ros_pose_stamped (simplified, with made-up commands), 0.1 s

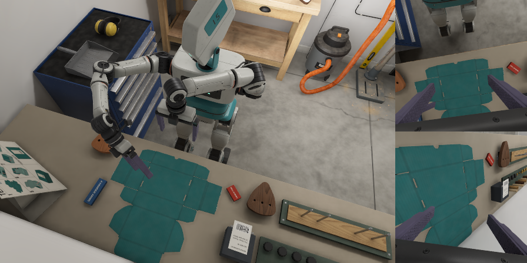R 604 -98 181, 22 61 -77, 29 71 64, 128. L 441 5 298, 0 0 -100, 0 100 0, 128. Base. Camera 908 228 1151, -50 -15 -85, -33 94 3
right_pose: {position: {x: 0.6036, y: -0.0978, z: 0.1809}, orientation: {x: 0.179, y: 0.922, z: 0.339, w: 0.052}}
right_gripper: {position: 0.1280}
left_pose: {position: {x: 0.4407, y: 0.0045, z: 0.2983}, orientation: {x: 0.001, y: -1.000, z: 0.000, w: 0.000}}
left_gripper: {position: 0.1280}
base: {forward: 0.0000, left: 0.0000, turn_left: 0.000}

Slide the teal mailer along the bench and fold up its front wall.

right_pose: {position: {x: 0.6037, y: -0.0978, z: 0.1759}, orientation: {x: 0.179, y: 0.922, z: 0.339, w: 0.052}}
left_pose: {position: {x: 0.4407, y: 0.0045, z: 0.2933}, orientation: {x: 0.001, y: -1.000, z: 0.000, w: 0.000}}
base: {forward: -0.0001, left: 0.0000, turn_left: 0.000}
